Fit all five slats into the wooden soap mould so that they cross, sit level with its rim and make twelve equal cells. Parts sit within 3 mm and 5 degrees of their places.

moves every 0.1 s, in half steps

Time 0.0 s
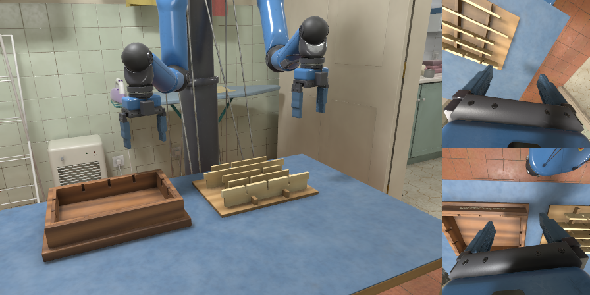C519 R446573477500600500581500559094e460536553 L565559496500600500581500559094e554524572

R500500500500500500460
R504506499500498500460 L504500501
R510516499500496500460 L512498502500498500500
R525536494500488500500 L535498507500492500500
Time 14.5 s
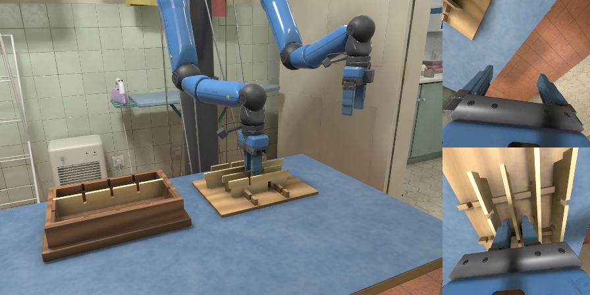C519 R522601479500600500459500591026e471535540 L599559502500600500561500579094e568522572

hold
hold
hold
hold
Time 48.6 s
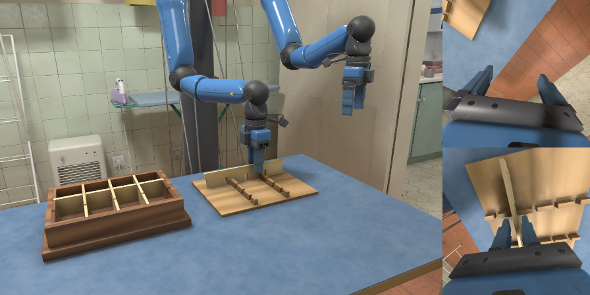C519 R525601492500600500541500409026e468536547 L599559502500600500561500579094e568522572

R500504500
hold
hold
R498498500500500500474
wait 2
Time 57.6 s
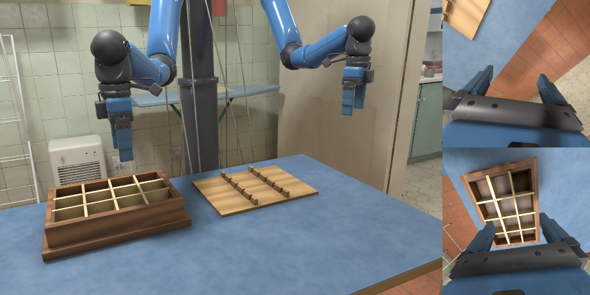C519 R443565435500600500541500409094e454526512 L599559502500600500561500579094e568522572

done
